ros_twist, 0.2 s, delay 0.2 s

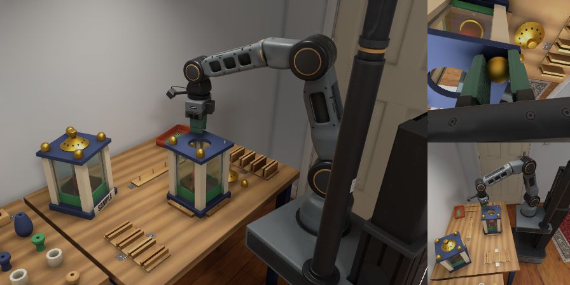R 459 161 1000, 0 0 -100, 57 -82 0, 24. Base. Camera -392 776 1516, 69 -55 -48, -61 -79 2

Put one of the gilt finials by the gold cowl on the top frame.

twist: {linear: {x: 0.000, y: 0.000, z: 0.000}, angular: {x: -0.01, y: 0.02, z: -0.01}}
gripper: {position: 0.039}
cmd_vel: {linear: {x: 0.000, y: 0.000}, angular: {z: 0.00}}
